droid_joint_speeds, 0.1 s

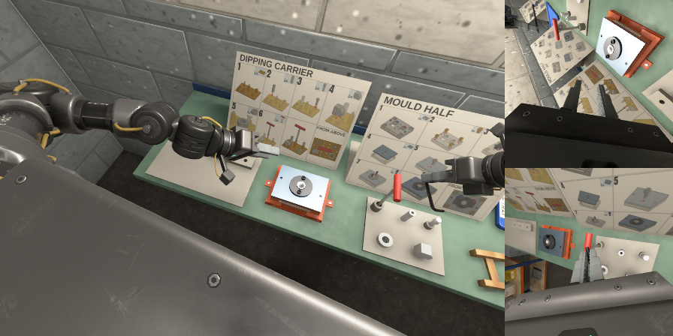R joints 93 49 -109 106 -45 2 -58, 548 -236 224, 21 43 -88, 44 -84 -31, 6. L joints 48 57 -78 130 -17 -29 134, 463 141 215, 51 -67 -54, 3 64 -77, 29. Torso joints 911. Base. Head 25 58. Camera 112 29 732, 48 22 -85, 42 -91 0

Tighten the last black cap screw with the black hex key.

[-0.22, -0.35, 0.20, 0.03, 0.24, -0.25, 0.30, 1.00, -0.01, 0.00, 0.00, 0.01, 0.01, -0.01, -0.01, 0.74, 0.003, 0.000, 0.000, 0.00, 0.00, 0.00]
